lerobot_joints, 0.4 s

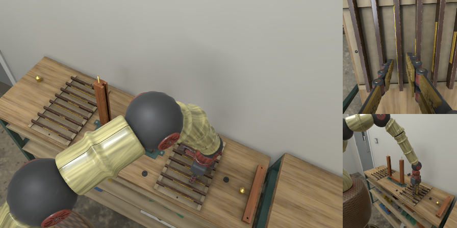R joints 31 33 31 86 1 30 58, 535 -298 42, 0 1 -100, 100 1 0, 27. Torso joints 245. Base. Camera 72 -278 1103, 54 15 -83, 42 -90 12
{"j1.pos": 30.8, "j2.pos": 33.2, "j3.pos": 31.2, "j4.pos": 86.0, "j5.pos": 0.7, "j6.pos": 29.6, "j7.pos": 58.1, "grip.pos": 20, "t1.pos": 244.7, "forward.pos": 0.0, "left.pos": 0.0, "turn_left.pos": 0.0}

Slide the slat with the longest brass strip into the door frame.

{"j1.pos": 30.6, "j2.pos": 33.9, "j3.pos": 31.6, "j4.pos": 85.8, "j5.pos": 0.2, "j6.pos": 28.3, "j7.pos": 58.7, "grip.pos": 0, "t1.pos": 244.7, "forward.pos": 0.0, "left.pos": -0.1, "turn_left.pos": 0.0}
